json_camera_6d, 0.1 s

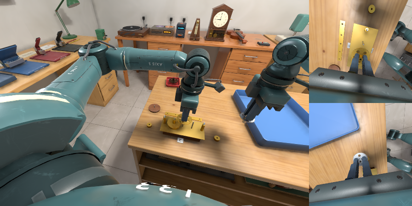R 318 38 421, 0 75 66, -25 64 -73, 12. L 114 50 472, 0 75 66, -24 64 -73, 12. Base. Head 38 42. Camera 446, 0 -75 -67
{"right": {"position": [0.318, 0.038, 0.421], "rotation": [0.969, 0.163, -0.184, -0.245, 0.641, -0.727], "gripper": 0.012}, "left": {"position": [0.114, 0.050, 0.472], "rotation": [0.970, 0.162, -0.182, -0.244, 0.641, -0.728], "gripper": 0.012}, "base": [0.000, 0.000, 0.000], "head": [0.661, 0.729]}

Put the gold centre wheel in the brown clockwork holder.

{"right": {"position": [0.318, 0.038, 0.421], "rotation": [0.969, 0.162, -0.184, -0.245, 0.641, -0.727], "gripper": 0.007}, "left": {"position": [0.114, 0.053, 0.476], "rotation": [0.970, 0.161, -0.182, -0.243, 0.641, -0.728], "gripper": 0.006}, "base": [0.000, 0.000, 0.000], "head": [0.659, 0.729]}
